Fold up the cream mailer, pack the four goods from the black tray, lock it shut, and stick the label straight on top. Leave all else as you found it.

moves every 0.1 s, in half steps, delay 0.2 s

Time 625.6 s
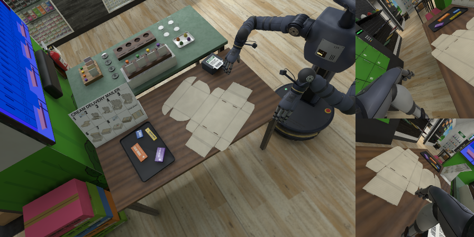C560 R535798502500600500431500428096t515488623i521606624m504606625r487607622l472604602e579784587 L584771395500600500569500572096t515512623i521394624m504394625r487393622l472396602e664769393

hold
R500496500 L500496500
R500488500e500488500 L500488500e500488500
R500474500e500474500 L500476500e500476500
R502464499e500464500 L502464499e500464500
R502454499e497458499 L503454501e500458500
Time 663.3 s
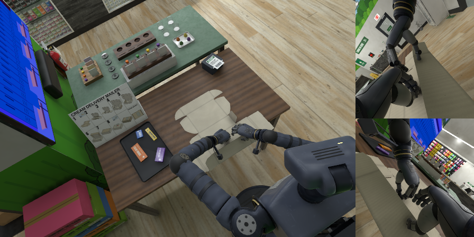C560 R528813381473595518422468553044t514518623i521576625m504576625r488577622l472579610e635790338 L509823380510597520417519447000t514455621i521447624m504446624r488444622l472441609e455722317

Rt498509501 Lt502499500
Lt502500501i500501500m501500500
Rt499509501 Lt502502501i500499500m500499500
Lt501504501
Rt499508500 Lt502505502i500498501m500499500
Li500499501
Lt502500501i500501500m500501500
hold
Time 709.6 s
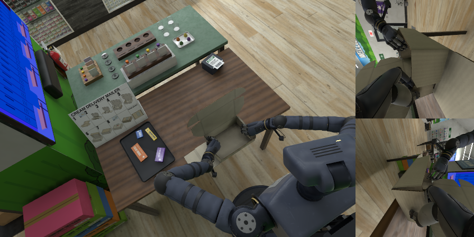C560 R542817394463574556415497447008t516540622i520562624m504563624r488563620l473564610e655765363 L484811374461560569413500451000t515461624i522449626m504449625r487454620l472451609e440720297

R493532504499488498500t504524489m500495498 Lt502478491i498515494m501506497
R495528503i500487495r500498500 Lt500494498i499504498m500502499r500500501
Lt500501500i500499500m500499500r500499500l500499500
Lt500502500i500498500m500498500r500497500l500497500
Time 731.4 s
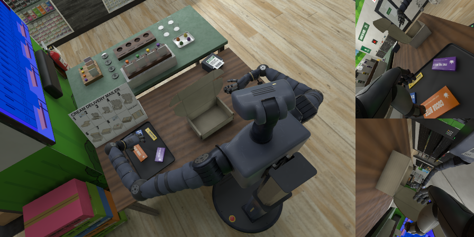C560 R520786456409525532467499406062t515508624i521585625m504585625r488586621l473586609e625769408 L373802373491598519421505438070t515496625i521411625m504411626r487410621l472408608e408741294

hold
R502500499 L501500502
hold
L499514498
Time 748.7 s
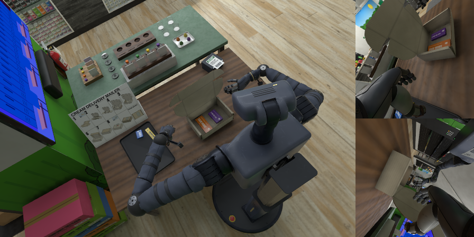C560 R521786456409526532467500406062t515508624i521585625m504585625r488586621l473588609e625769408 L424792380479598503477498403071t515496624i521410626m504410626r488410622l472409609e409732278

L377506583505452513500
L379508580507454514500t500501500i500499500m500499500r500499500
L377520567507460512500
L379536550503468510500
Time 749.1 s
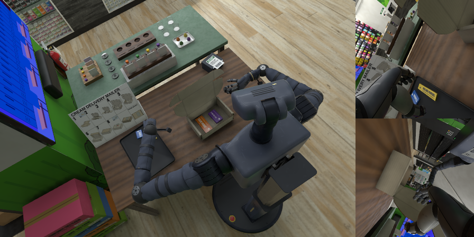C560 R521786456409526532467500406062t515508624i521585625m504585625r488586621l473588609e625769408 L392794398470595497517502401073t515497624i521409626m504409626r488409622l473410609e409745296

L402548524502482508500
L430548505
L465530498
hold
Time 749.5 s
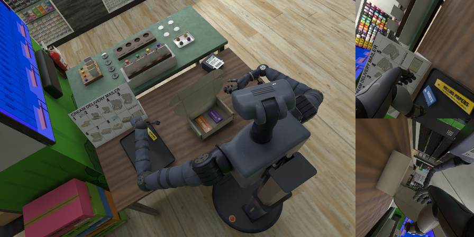C560 R520786456409526532467499406062t515508624i521585625m504585625r488586621l473588609e625769408 L372802404466594493532504405073t515497624i521409626m504409626r487408622l473410609e411750305

L503500501
hold
L501504502r500502500l499498499
L499518503501498497500t500495500i500502500m500501499
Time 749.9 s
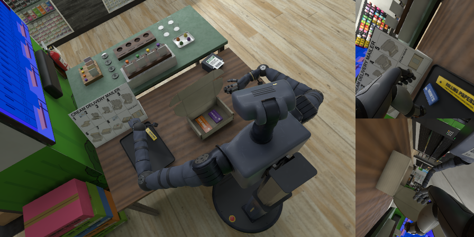C560 R521786456409526532467499406062t515508624i521585625m504585625r488586621l473588609e625769408 L369804404466594494531505405073t515497624i521409626m504409626r487408622l473410609e411751306

L496536502502498495500t500497500i500503500m500503500r500503500l499499500
L496554502502498495500t500497500i500502500m500501500
L498566501t500491500i500505500m500503500
L498562501t500498500i500501500m500501500
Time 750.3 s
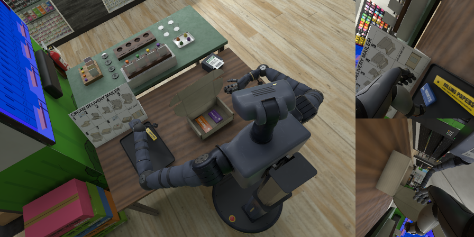C560 R521786456409526532467499406062t515508624i521585625m504585625r488586621l473588609e625769408 L369810404468595494533505406068t515494625i521411626m504411625r488411622l473411609e412753307

L500546500t500502500
L500524500500500500500
hold
hold
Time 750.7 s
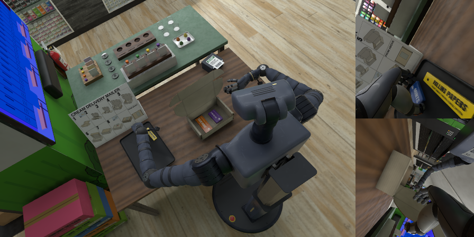C560 R521786456409526532467499406062t515508624i521585625m504585625r488586621l473588609e625769408 L369822404469595494533505406066t515493625i521413626m504412625r488412622l472410609e415758310

Lt500497500i500504500m500504500r500504500l500503500
Lt500496500m500505500r500505500l500504500
Li500504500m500505500r500505500l500504500
Lt501496500i500505500m500505500r500505500l500505500
Lt501496500i500505500m500505500r500505500l500505500
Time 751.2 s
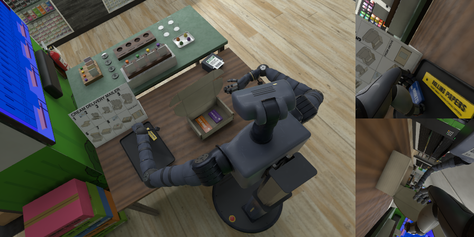C560 R521786456409526532467499406062t515508624i521585625m504585625r488586621l473588609e625769408 L369822404469595494533504406062t514492624i521416626m504415625r488415622l472413609e415758310

Lt501501500i500501500m501500500r500505500l500505500
Lt501494500i500502500m500501500
Lt501486499i500505499m500503499
Lt501481498i500508499m500505499
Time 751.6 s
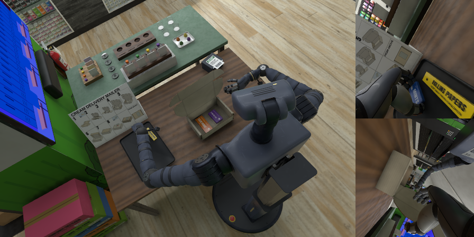C560 R521786456409526532467499406062t515508624i521585625m504585625r488586621l473588609e625769408 L369822404469595494533505406058t514491624i521419626m504419626r488421622l472419609e415758310

hold
L500500500t501482498i500511499m500507499r500503500l500503500
L500494500
L500486500
L500470500i499511499
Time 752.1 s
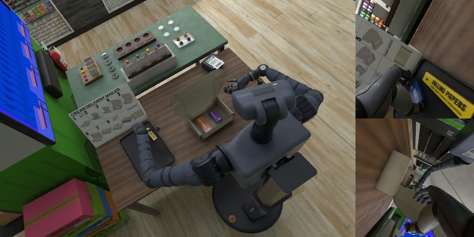C560 R521786456409526532467499406062t515508624i521585625m504585625r488586621l473588609e625769408 L369822404469595494533505406055t514488624i521419625m504418625r488423622l472421609e415758310

L500460500
L500470500
hold
L500498500
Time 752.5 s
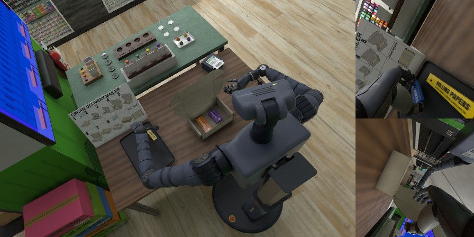C560 R521786456409526532467499406062t515508624i521585625m504585625r488586621l473588609e625769408 L369816404469595494533505406053t514488624i521418625m504421625r488425622l472423609e413756309

hold
L504494500
L521472498e492486489
L542448494
L572428482500506500500
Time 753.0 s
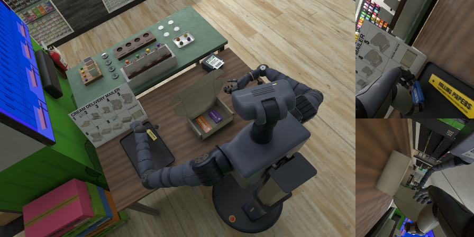C560 R520786456409526532467499406062t515508624i521585625m504585625r488586621l473588609e625769408 L369815404469595494533505406053t514488624i521418625m504421625r488425622l472423609e413755309

L599422468499516498500
L616442450499530498500
L624468435499542498500
L626482427499548498500
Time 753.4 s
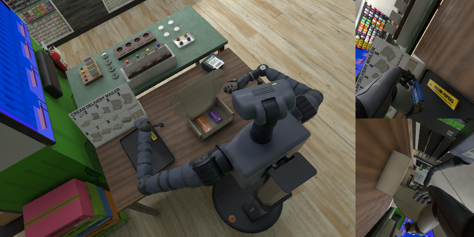C560 R520786456409526532467499406062t515508624i521585625m504585625r488586621l473588609e625769408 L384800401469595496528505404053t514488624i521418625m504421625r488425622l472423609e411749299

L625484425499548498500
L627486428499548498500
L629486436499548498500
L633492473499548498500
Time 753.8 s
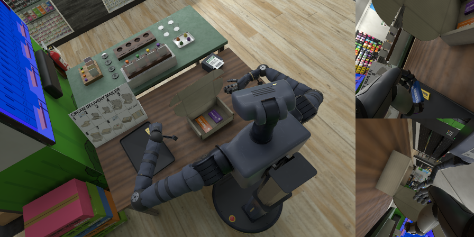C560 R520786456409526532467499406062t515508624i521585625m504585625r488586621l473588609e625769408 L414794384469595508490505401053t514488624i521418625m504421625r488425622l472423609e410733278

L634496518499544498500
L628500555499540498500e500592581
L621502574499536498500
L618502582499534498500
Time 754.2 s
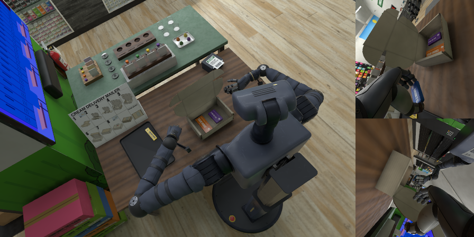C560 R521786456409526532467500406062t515508624i521585625m504585625r488586621l473588609e625769408 L443792382473595518457505410053t514488624i521418625m504421625r488425622l472423609e410741284

L620504582499534498500
L619502580500534500500
L619502580500534500500
L617504581502534499500
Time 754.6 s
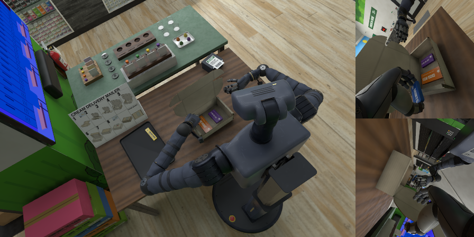C560 R520786456409526532467499406062t515508624i521585625m504585625r488586621l473588609e625769408 L466793398479595522438504422053t514488624i521418625m504421625r488425622l472423609e414757306

L613512578502532499500
L587552563502526499500
L555592544501516497500
L521600523501508497500
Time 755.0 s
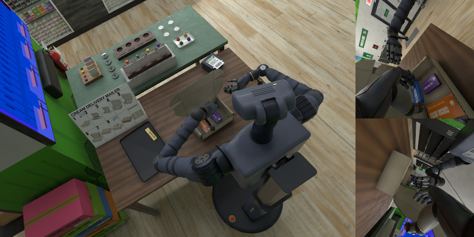C560 R521786456409526532467499406062t515508624i521585625m504585625r488586621l473588609e625769408 L492795416484595527420504440053t514488624i521418625m504421625r488425622l472423609e426766334

L500584509
L495554503
L498528501t502487499i499509499m501503500
Lt501496500i500503500m500501500
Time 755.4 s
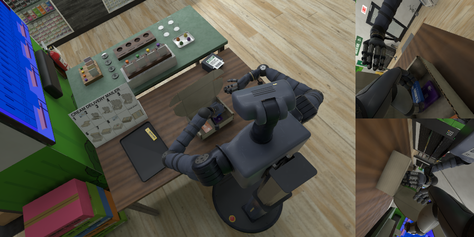C560 R521786456409526532467499406062t515508624i521585625m504585625r488586621l473588609e625769408 L500814423487595528415504447053t514488624i521418625m504421625r488425622l472423609e434772337

L499502498t500501500i500499500m500499500r500499500l500499500
Lt499502500i500498500m500497500r500497500l500497500
L497500499t499503500i500497500m500496500r500496500l500496500
Lt500504500i500496500m500495500r500495500l500495500
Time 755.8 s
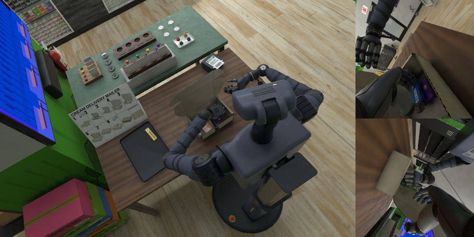C560 R521786456409526532467499406062t515508624i521585625m504585625r488586621l473588609e625769408 L500817423488595529415505447056t515489624i521417625m504421625r488425622l472423609e435773336

Lt500507500i500493500m500491500r500486500l501490500
Li500496500r500488500
Lt501503500
L500494500l499496499
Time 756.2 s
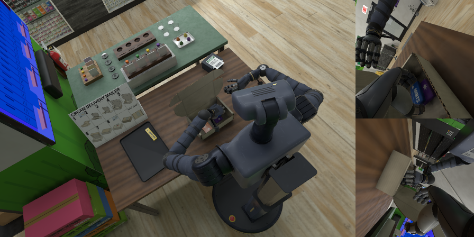C560 R521786456409526532467499406062t515508624i521585625m504585625r488586621l473588609e625769408 L499817423488595528415505447066t514494624i521412626m504414625r488417622l472415610e434773336

L501464497l499497499
L501430493t500499500m500501500
L489400483
L469392467498498501500r500502500l500501500
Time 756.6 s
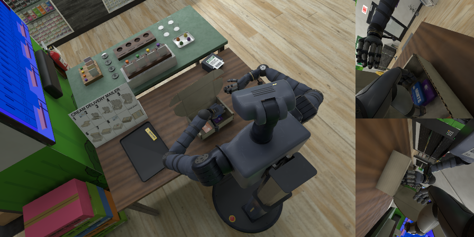C560 R521786456409526532467499406062t515508624i521585625m504585625r488586621l473588609e625769408 L500812422488595529415505447072t515497624i521410625m504410625r488409622l472409608e433771337

L430426444t500495500i500503500m500501500
L396470426497498499500t500498500m500502501r500503500l500501500
L377494416495496498500t500495500m500502500
L374498415t500499500i500502500m500503500r500502500l499499499
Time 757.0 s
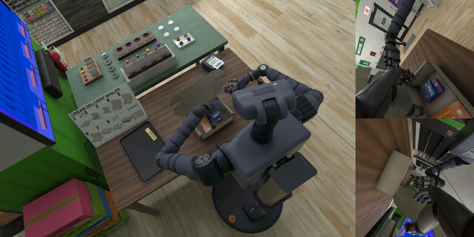C560 R521786456409526532467499406062t515508624i521585625m504585625r488586621l473588609e625769408 L492794415487595528416504446069t515495624i521411625m504411625r488411622l473412609e424764333

L377498416496498500500t500495500i500503500m500501500
L379498417496496500500t500499500m500503500r500502500l499498499
L377498418496496500500t500496500i500502500m500502500r500502500l499498499
L377498420496496500500t500499500i500502500m500503500r500503500l499497499
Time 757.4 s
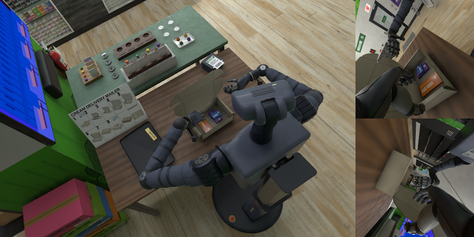C560 R520786456409526532467499406062t515508624i521585625m504585625r488586621l473588609e625769408 L465793397487596526417504444063t515491625i521414625m504413625r488413622l473415610e411751305

L373502438495496498500t500497500m500501500l499499499
L371506469495496498500t500492500i500505500m500502500r500504500l499501499
L376512527496496500500t500499500i500501500m500501500l499500498
L386520576496496500500t500495500i500504500m500503500r500505500l499501498e492548574
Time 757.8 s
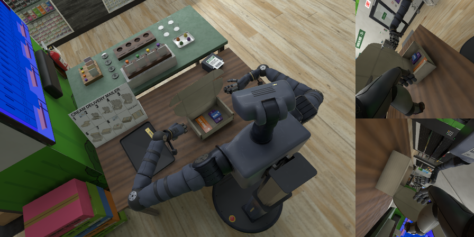C560 R521786456409526532467500406062t515508624i521585625m504585625r488586621l473588609e625769408 L434793379487597522419502441056t515488625i521417625m504416625r488416622l473418611e408731280

L393522602495494498500t499500500m500503500r500503500l499494498e492558606
L396522602493494499500t500497500i500502500m500501500r500503500l500502499e499552618
L397532584494496501500t500492499i500505500m500502500r500502500e505538613
L397542561496496502500t500499500i500501500m500501500
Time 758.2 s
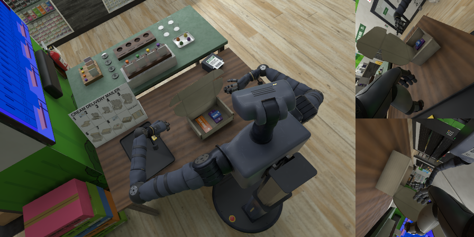C560 R520786456409526532467500406062t515508624i521585625m504585625r488586621l473588609e625769408 L412796392487597519421502439049t515483625i521421625m504419625r488421622l472418610e407739294

L411548533t500494499i500504500m500503500
L429550508t500504500i500499500m500503500
L458534497m500503500
L486514499i500499500
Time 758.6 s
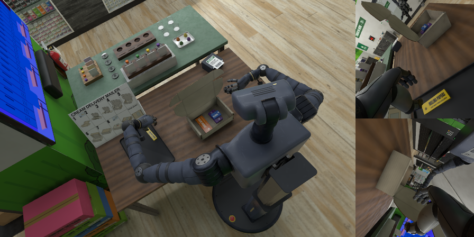C560 R521786456409526532467499406062t515508624i521585625m504585625r488586621l473588609e625769408 L390804406488598516423501437042t515479624i521424626m504421625r488423622l473421609e409746316

hold
hold
hold
Lt500502501i499497501m500502499
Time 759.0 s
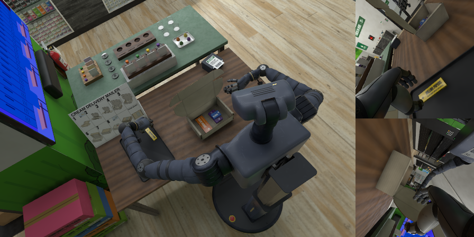C560 R521786456409526532467499406062t515508624i521585625m504585625r488586621l473588609e625769408 L384809405487598516423500437044t515483624i521424626m504424625r488423622l473421609e410747320

Lt500510502i498488502m501516491r500508498l500504500
Lt500520501i496480500m501528474r501528482l503522494
Lt500522499i495481498m502528457r502534462l506537477
Lt501518498i498484497m501515464r502525452l506533457
